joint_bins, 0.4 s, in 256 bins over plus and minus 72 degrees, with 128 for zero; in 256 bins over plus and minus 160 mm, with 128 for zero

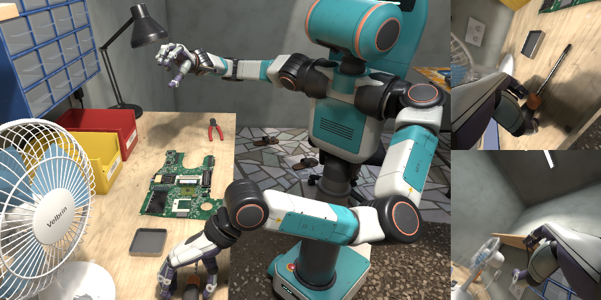R joints -28 74 51 132 38 -7 50, 487 -303 1194, 85 39 -36, 32 15 93, 58, tips 15 11 122, 24 84 123, 6 84 123, -9 31 78, -18 32 71. L joints 68 18 -46 73 44 -71 -25, 720 76 897, 29 26 -92, -59 80 4, 55, tips 15 -13 122, 21 -83 122, 4 -83 123, -12 -83 120, -28 -85 106. Torso joints 330. Camera 917 402 1455, -57 -63 -53, -74 67 0

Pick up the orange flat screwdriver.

150 126 109 129 117 117 134 159 128 128 128 128 128 128 128 128 128 128 128 128 128 128 128 128 128 128 128 128 128 128 128 128 125 128 128 134 129 128 132 128 128 131 128 128 131 128 128
